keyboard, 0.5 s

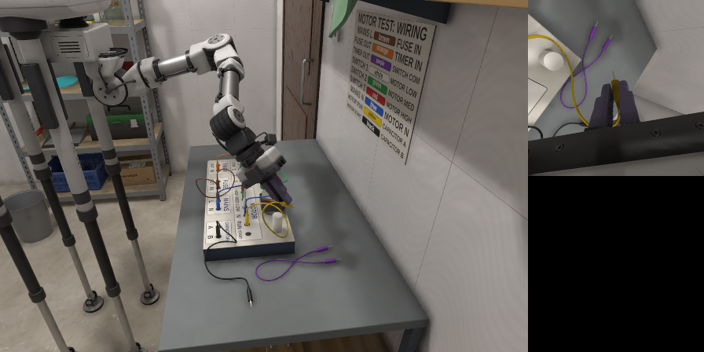R 43 455 676, 58 77 -27, 71 -64 -30, 10. Base. Camera 636, -1 50 87, 100 1 0

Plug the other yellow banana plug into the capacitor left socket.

> a55 r3 w23 k18 q32 j5 x10
